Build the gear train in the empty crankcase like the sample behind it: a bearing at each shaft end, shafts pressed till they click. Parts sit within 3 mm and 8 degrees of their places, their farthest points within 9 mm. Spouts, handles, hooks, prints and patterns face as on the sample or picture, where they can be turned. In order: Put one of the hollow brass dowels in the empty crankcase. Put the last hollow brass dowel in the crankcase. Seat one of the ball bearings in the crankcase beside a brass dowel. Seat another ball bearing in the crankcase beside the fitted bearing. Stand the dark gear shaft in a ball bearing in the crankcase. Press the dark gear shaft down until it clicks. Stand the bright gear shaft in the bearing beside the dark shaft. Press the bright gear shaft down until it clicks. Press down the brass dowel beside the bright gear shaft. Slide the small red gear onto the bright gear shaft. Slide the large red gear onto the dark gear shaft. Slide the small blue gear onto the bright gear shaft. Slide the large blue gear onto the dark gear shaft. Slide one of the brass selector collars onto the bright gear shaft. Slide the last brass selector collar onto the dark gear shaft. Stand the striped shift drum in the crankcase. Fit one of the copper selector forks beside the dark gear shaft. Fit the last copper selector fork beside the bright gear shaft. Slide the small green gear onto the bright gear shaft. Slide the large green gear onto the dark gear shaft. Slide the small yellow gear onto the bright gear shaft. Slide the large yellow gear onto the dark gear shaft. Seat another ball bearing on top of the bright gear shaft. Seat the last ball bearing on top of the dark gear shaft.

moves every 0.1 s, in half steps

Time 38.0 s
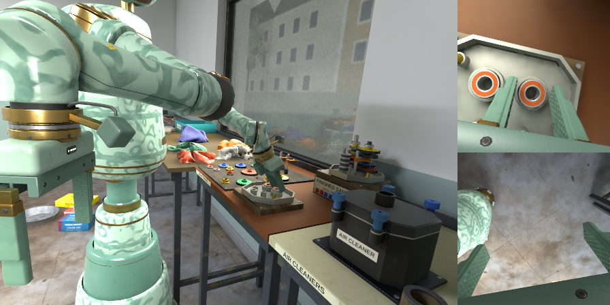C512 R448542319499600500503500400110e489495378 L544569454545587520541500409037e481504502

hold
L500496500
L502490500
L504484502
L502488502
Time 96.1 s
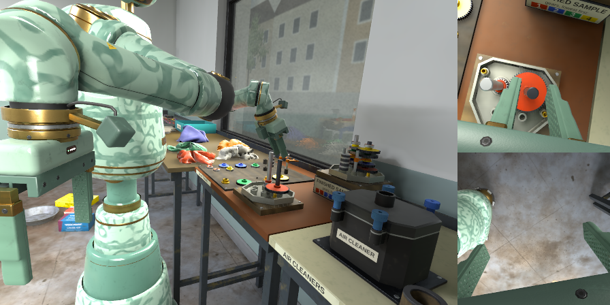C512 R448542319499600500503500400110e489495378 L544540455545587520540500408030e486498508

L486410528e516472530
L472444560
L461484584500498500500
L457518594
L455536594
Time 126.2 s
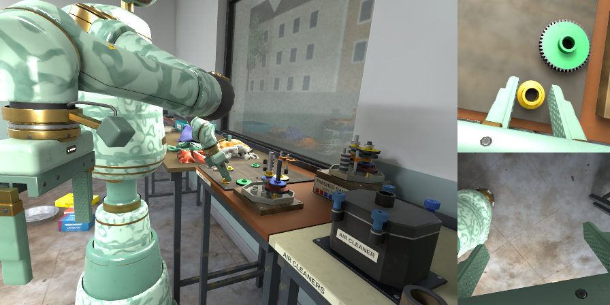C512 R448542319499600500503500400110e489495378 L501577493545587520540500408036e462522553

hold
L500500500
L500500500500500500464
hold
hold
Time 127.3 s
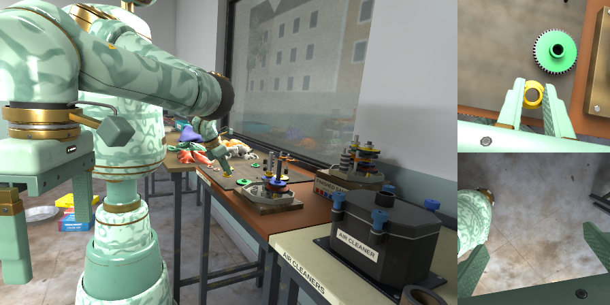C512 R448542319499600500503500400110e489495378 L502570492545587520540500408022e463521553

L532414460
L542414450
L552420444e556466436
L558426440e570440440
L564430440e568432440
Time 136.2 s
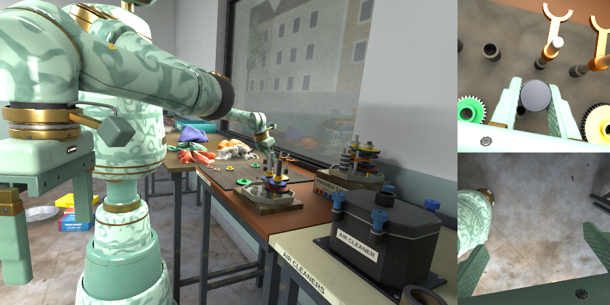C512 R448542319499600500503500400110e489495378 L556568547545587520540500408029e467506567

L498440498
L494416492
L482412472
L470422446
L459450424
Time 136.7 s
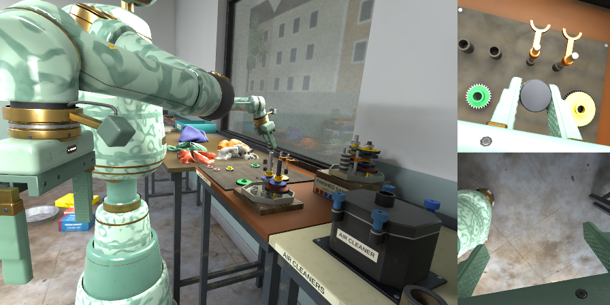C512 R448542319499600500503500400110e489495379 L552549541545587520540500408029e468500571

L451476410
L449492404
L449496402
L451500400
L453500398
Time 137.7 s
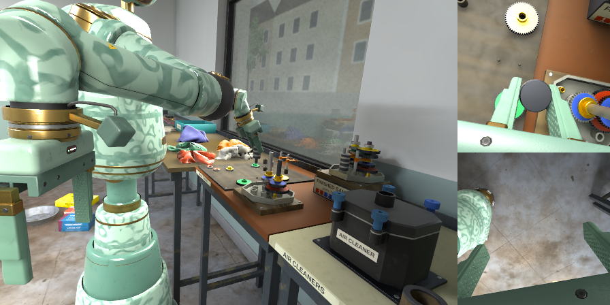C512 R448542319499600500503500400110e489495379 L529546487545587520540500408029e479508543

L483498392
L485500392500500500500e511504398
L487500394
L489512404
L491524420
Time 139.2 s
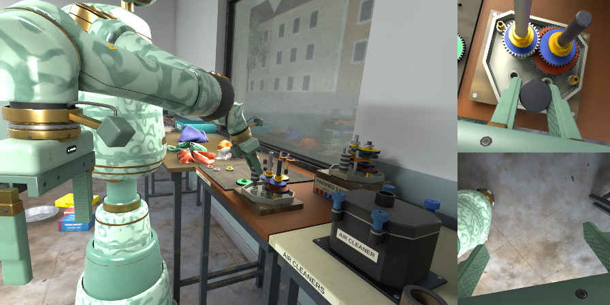C512 R448542319499600500503500400110e489495379 L525556453545587520540500409029e480510511

L498516502
L500512500
L500514500
L498518500
L500522500
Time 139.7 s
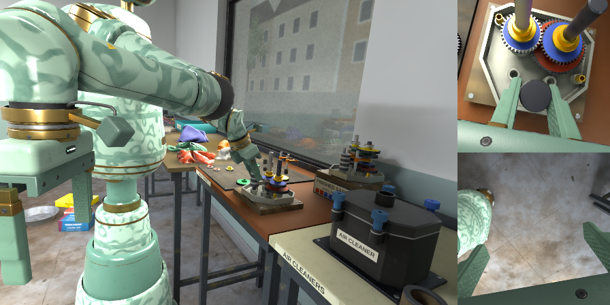C512 R448542319499600500503500400110e489495379 L525561453545587520540501409029e479511511

L500520500
hold
hold
L500500502
hold
L500502502500500500510
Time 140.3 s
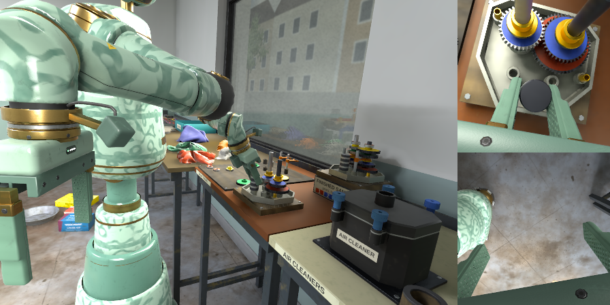C512 R448542319499600500503500400110e489495379 L525564453545587520540500408029e478512511

L500500500500500500507
hold
hold
L498498500
L498486500
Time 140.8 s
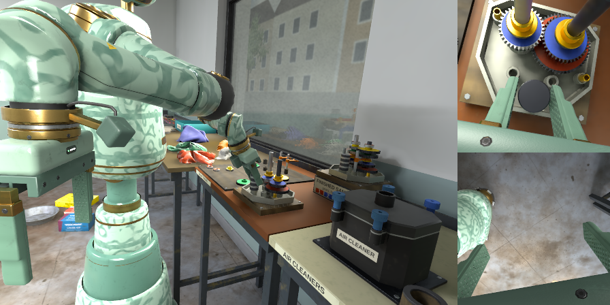C512 R448542319499600500503500400110e489495379 L525564453545587520540500408036e478512511

L498468502
L500442502
L500420500
L502406504
L506402514
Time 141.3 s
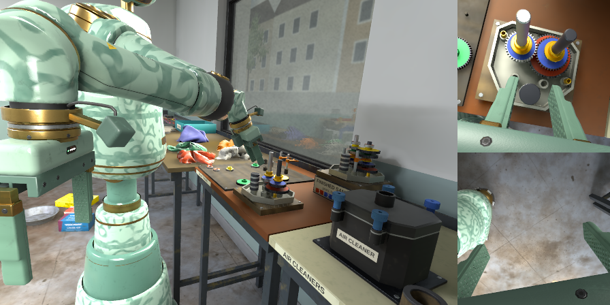C512 R448542319499600500503500400110e489495379 L525544453545587520540500408036e481508512

L520416538
L536438564
L547470582
L551496590
L551506594
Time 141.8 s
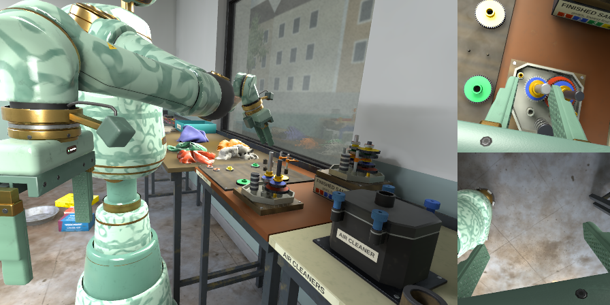C512 R448542319499600500503500400110e489495379 L536535473545587520540500408036e485504525

L551508594500500502500
L551510592
L551510592500498500486
L551510592
L551508592500500500500
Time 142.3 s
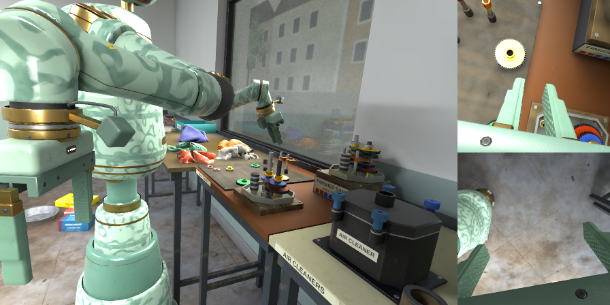C512 R448542319499600500503500400110e489495378 L551537498544588520541501409022e483502542

L551508592
L551508592
L551508590
L551510590
L549514592500500500500
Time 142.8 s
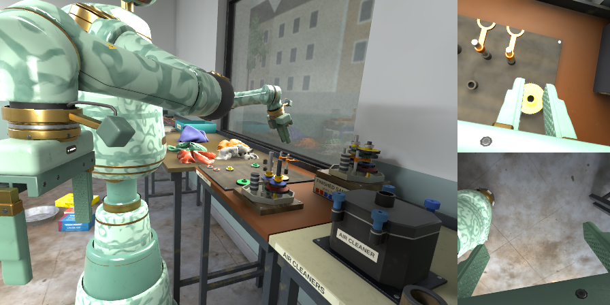C512 R448542319499600500503500400110e489495378 L565541523543588520541501409022e481499552

L547520586
L540538572
L530552552
L514550526
L504538506
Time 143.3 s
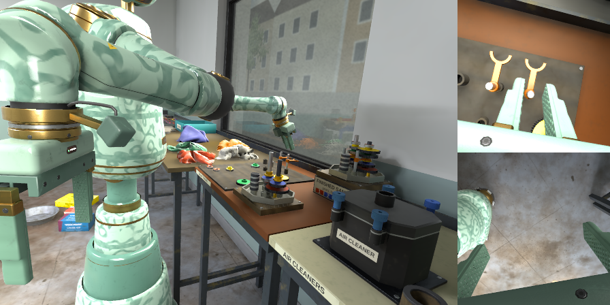C512 R448542319499600500503500400110e489495379 L573551537543588520541501409022e482498552

L498520498
L498506496
hold
hold
L498506500
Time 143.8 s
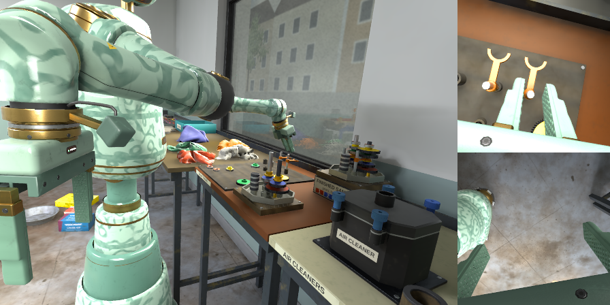C512 R448542319499600500503500400110e489495379 L573553537543588520541501409022e481499551

L498512500
L498520500
L498526498
L498524498
L500518500
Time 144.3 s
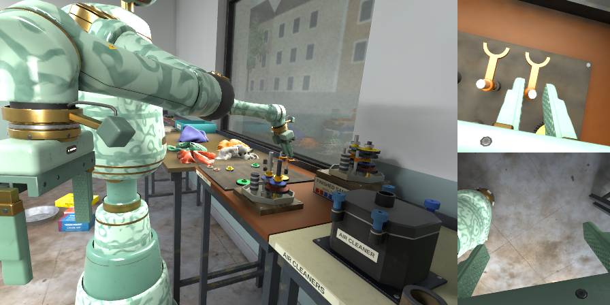C512 R448542319499600500503500400110e489495379 L573559537543588520541501409022e481501550

L500510500
L500506500
hold
L498500500
L498498500500500500478
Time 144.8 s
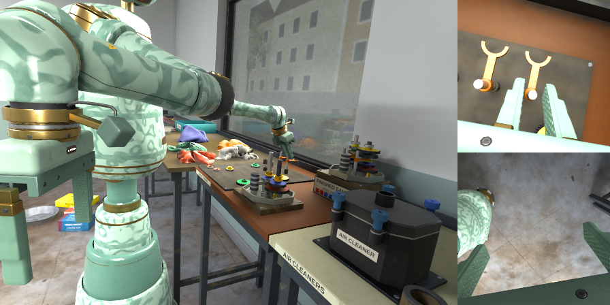C512 R448542319499600500503500400110e489495379 L573561537543588520541501409022e481501549

hold
hold
hold
hold
L500488500
L500476500
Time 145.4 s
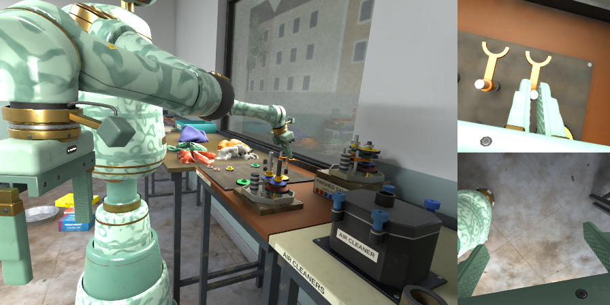C512 R448542319499600500503500400110e489495379 L573559537543588520541501409009e481501549

L498468500
L498464500
L496450498
L488434490
L468430470
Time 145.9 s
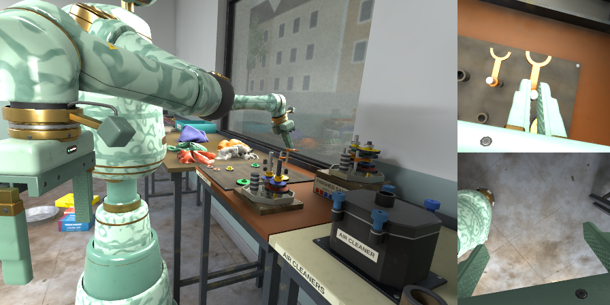C512 R448542319499600500503500400110e489495379 L571546535543588520541501409009e481498553

L448434450
L432452434
L425470423
L423482421
L425482419500500500500
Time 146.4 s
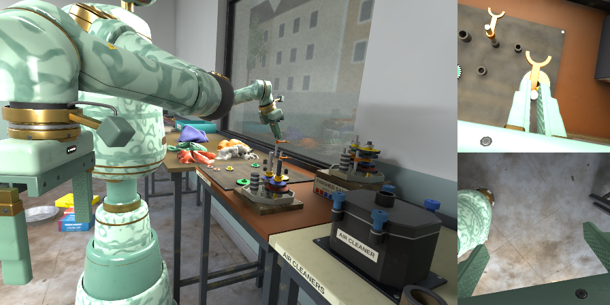C512 R448542319499600500503500400110e489495379 L553535517544588520540500409009e478500556

L427482415
L433482410
L441482404
L449480400
L459480396500500500500
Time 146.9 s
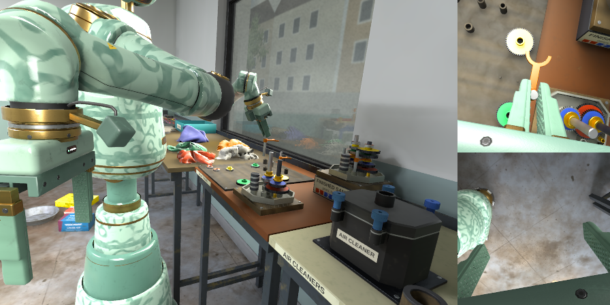C512 R448542319499600500503500400110e489495379 L537530492544587520540500409009e482501546

L471478394
L481478392
L489478390e531456410
L495482390500500498500e523456406
L499492394
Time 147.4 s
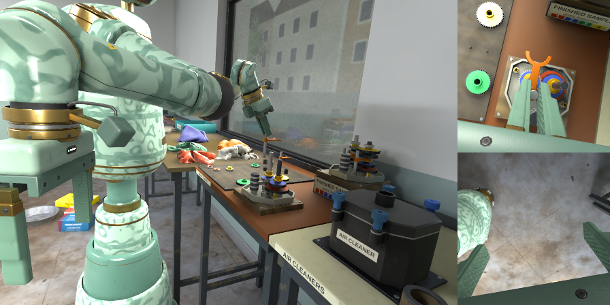C512 R448542319499600500503500400110e489495379 L533525462545587521541501409009e490492522

L499524406
L499558426
L498582458
L498588484
L500570498
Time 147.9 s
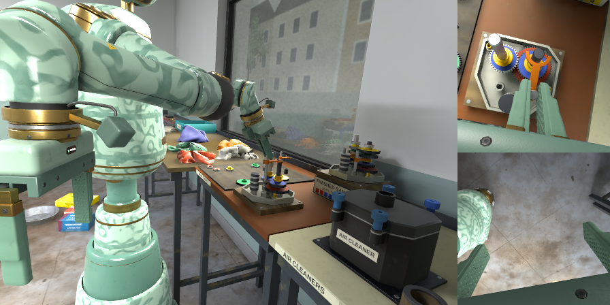C512 R448542319499600500503500400110e489495379 L533543449545587521541501409009e486497506

L500546502
L498524502
hold
hold
L500498502
hold
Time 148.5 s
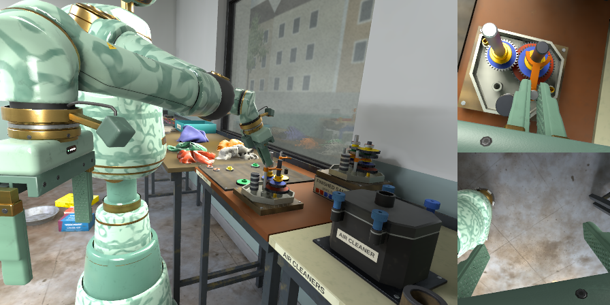C512 R448542319499600500503500400110e489495378 L533547449545587520541500409009e485500506

hold
L498504500
L498510500
L498512500
L498510502
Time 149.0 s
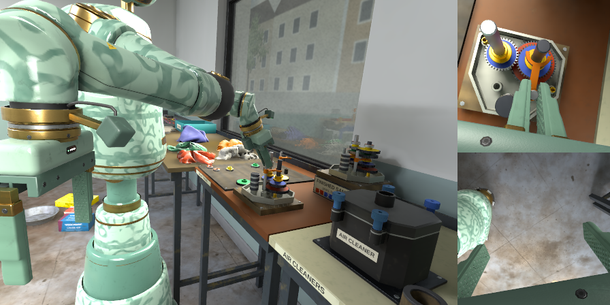C512 R448542319499600500503500400110e489495378 L533549449545587520541500409009e484501506

L498510502
L498510500
L500514500
L500518500
L500520500
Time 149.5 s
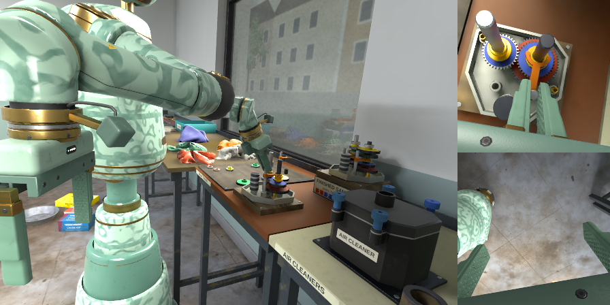C512 R448542319499600500503500400110e489495378 L533553449545587520541500409009e484502506

L498518500
L498512502
hold
hold
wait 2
L500500500500500500510
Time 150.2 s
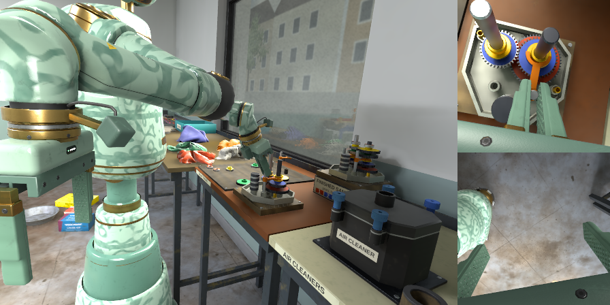C512 R448542319499600500503500400110e489495378 L533556449545587520541500409009e483503506

L500500500500500500508
hold
hold
L498490500
L498478500
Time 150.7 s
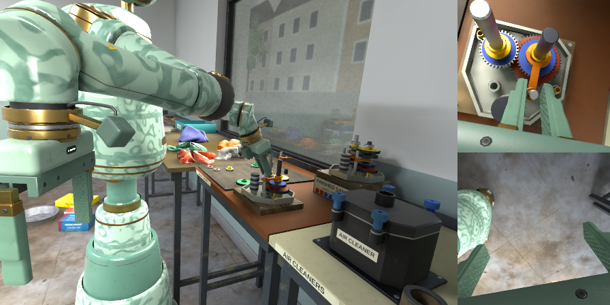C512 R448542319499600500503500400110e489495379 L533555449545587520541500409017e483503506

L500458502
L500432504
L506418518
L514420542
L524442568
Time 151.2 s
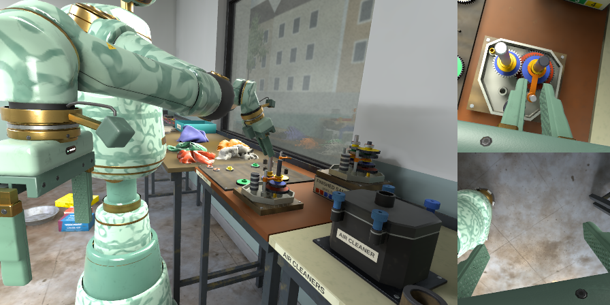C512 R448542319499600500503500400110e489495378 L534538453545587520540500409017e487497511

L529474588
L533498598
L533508600
L531512600500500502500
L531512600
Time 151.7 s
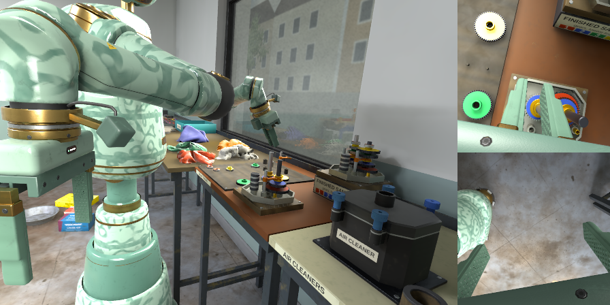C512 R448542319499600500503500400110e489495378 L543536478545587520540500408017e487497533

L533512600
L533512598
L533512598500500500505
L533512600
L533512600
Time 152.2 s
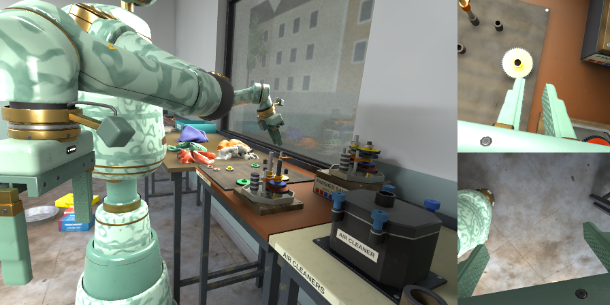C512 R448542319499600500503500400110e489495378 L552540505544588520540500408022e482497551

L533510600
L531510598500500502500
L531512598
L531512598
L533514598
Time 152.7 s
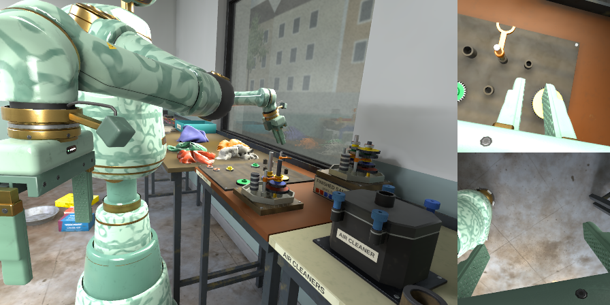C512 R448542319499600500503500400110e489495378 L561543532543588519540501408022e477496562

L531520592
L525530580
L518536554
L508534524
L500524502
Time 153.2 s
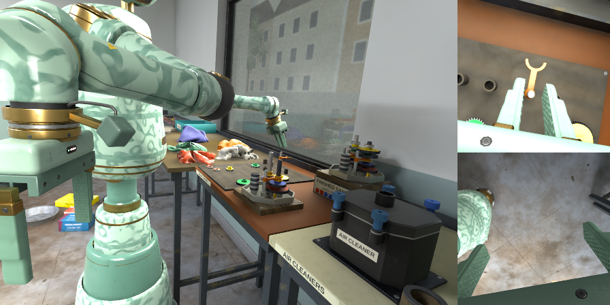C512 R448542319499600500503500400110e489495378 L568552550543588519540501408022e476496564

L498512498
hold
hold
L500498498
L500502498
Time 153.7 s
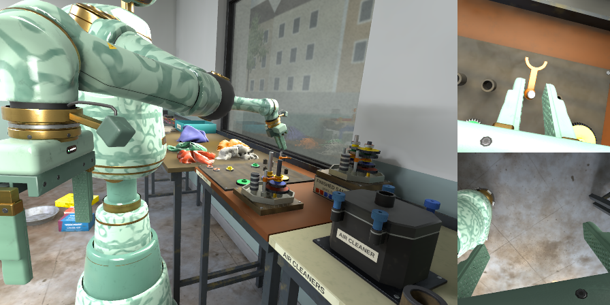C512 R448542319499600500503500400110e489495379 L567553550543588520540501408022e476497564

L500508498
L498516498
L498522498
L498524500
L500520500
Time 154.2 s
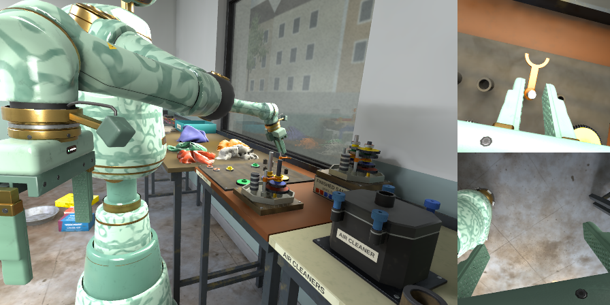C512 R448542319499600500503500400110e489495379 L567558550543588520540501408022e476499562

L500514500
L500508500
L498504500
hold
hold
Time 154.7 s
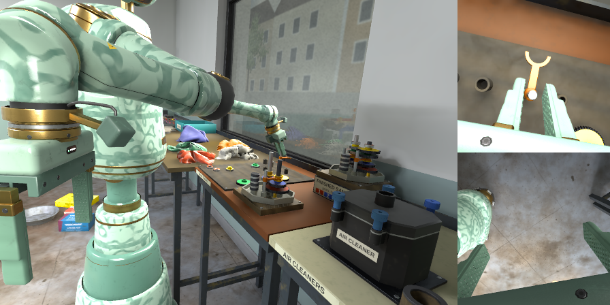C512 R448542319499600500503500400110e489495379 L567560549543588519540501408022e476500561

L500500500500500500478
hold
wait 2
L500496500
L500488500
L500478500
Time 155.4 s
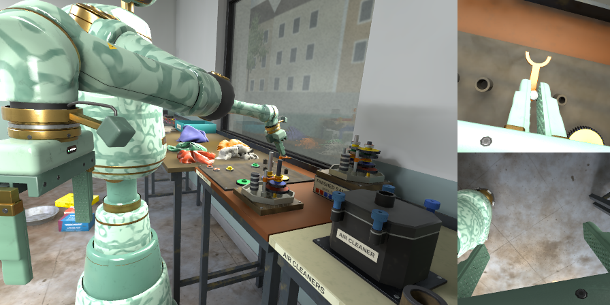C512 R448542319499600500503500400110e489495378 L567560549543588520540501408009e476499561

L498470500
L498464500
L498452496
L494438490
L484430468
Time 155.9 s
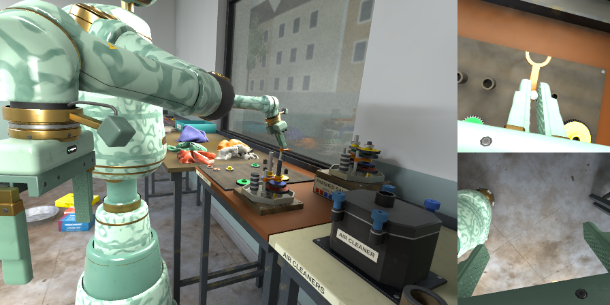C512 R448542319499600500503500400110e489495378 L567548548543588520540501408009e476496565

L472432442
L465448422
L459464408
L457474402
L455480402
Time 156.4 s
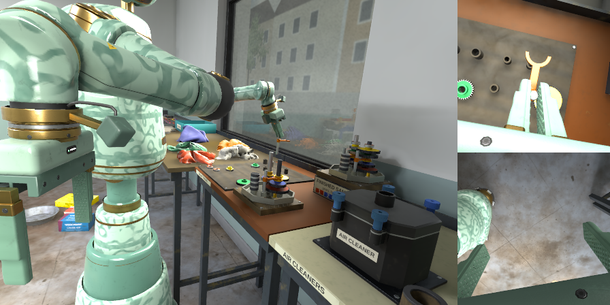C512 R448542319499600500503500400110e489495379 L558535528544588520540501408009e478494563

L455482402500500500500
L455480400
L455480400
L455480400500500500500
L457480400
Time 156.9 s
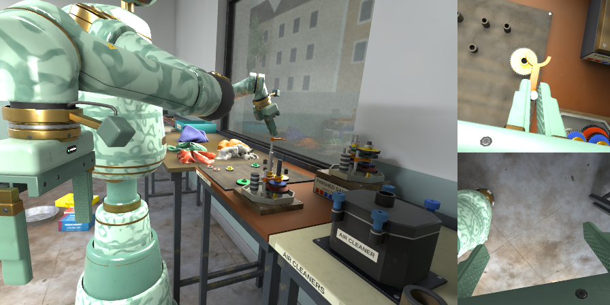C512 R448542319499600500503500400110e489495379 L546530502544587520540501408009e484493552

L457480402
L457480404
L455480402500500498500
L455484402
L457494406
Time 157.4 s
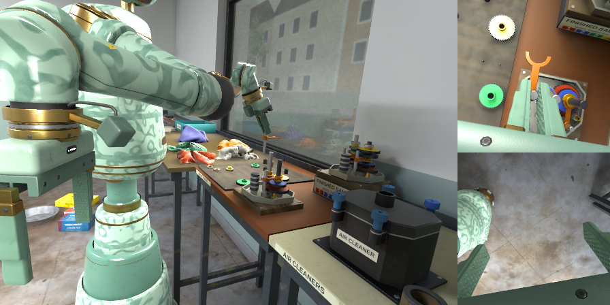C512 R448542319499600500503500400110e489495379 L534525475545587520540500408009e491488533

L463528420
L472562440
L484584468
L494586490
L498566500
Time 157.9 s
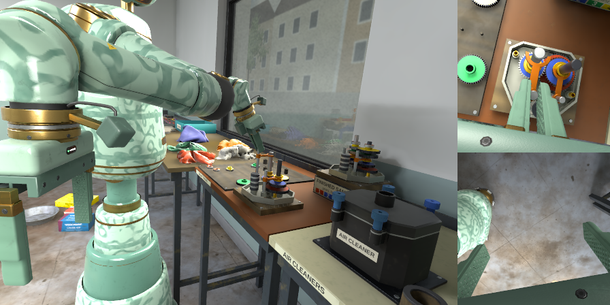C512 R448542319499600500503500400110e489495379 L528539461545587521541501409009e488497521

L498542502
L500520502
L500506500
hold
hold
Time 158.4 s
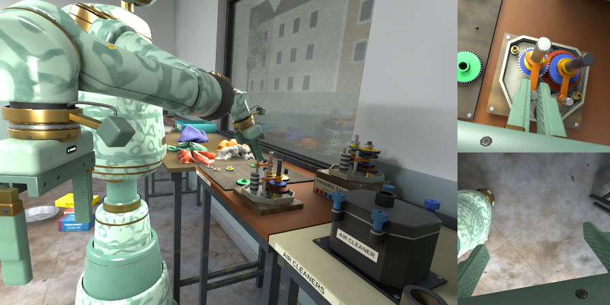C512 R448542319499600500503500400110e489495378 L528547461545587520540500408009e487500521

L498506502
L496512502
L498512502
L500510502
L500510500
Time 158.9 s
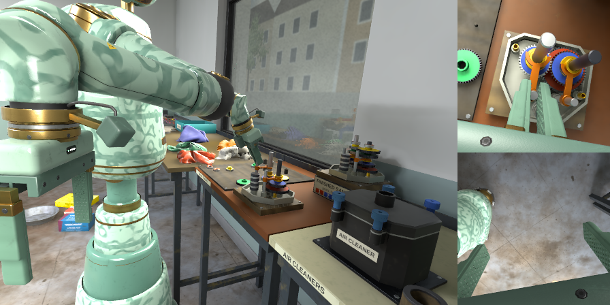C512 R448542319499600500503500400110e489495378 L527550462545587520540500408009e486501521

L498510500
L498514500
L498518502
L498520500
L500518500
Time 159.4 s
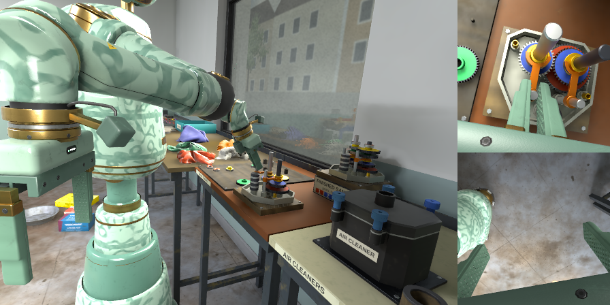C512 R448542319499600500503500400110e489495378 L527554461545587520540500409009e485503521

L500512500
hold
hold
L498502502500500500510
L498502502500500500508
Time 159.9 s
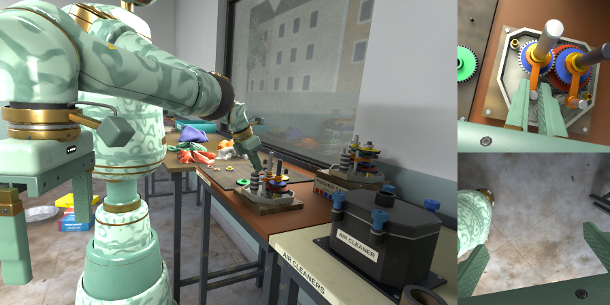C512 R448542319499600500503500400110e489495379 L527556462545587520540500408019e485503521

hold
hold
L500490500
L500476500
L500452502
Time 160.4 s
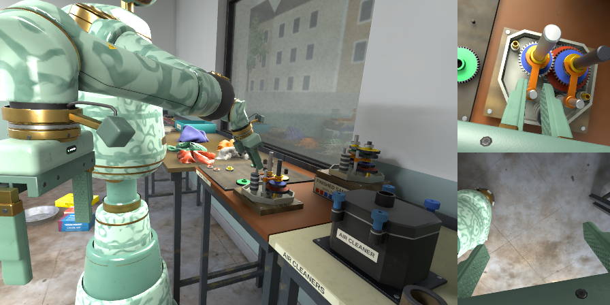C512 R448542319499600500503500400110e489495379 L527552462545587520540500408017e485503521

L498426504
L500420524
L506436558
L511466588
L511502604e483510592
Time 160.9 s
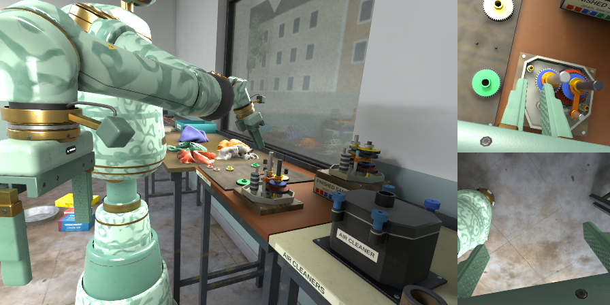C512 R448542319499600500503500400110e489495378 L529537475546587520540500408017e488495533

L511524606e469524592
L511532606
L511534606
L511534606
L511534604500500500518
